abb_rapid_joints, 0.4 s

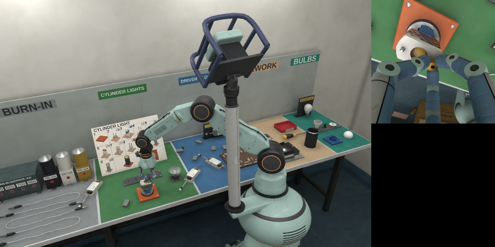R joints -59 45 78 -8 53 158, 292 519 107, 0 0 -100, -7 -100 0, 9, tips 0 -13 146, 11 6 146, -11 6 146. Torso joints 278. Base. Camera -864 642 1082, 83 -25 -49, -31 -95 -5
MoveAbsJ [-59.1,45.4,77.8,-8.0,52.9,157.9], vmax, fine, tool0;
g_MoveTo 9.2;
Set_thumb [0.0,-12.7,146.1];
Set_index [11.1,5.8,145.9];
Set_middle [-11.1,5.9,146.1];
Set_torso [277.8];
Set_base [0.0,0.0,0.0];

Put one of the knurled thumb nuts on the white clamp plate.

MoveAbsJ [-59.1,45.4,77.9,-8.1,52.8,168.9], vmax, fine, tool0;
g_MoveTo 16.1;
Set_thumb [0.0,-17.2,146.4];
Set_index [15.1,7.8,146.4];
Set_middle [-15.2,7.9,146.6];
Set_base [0.0,0.1,0.0];
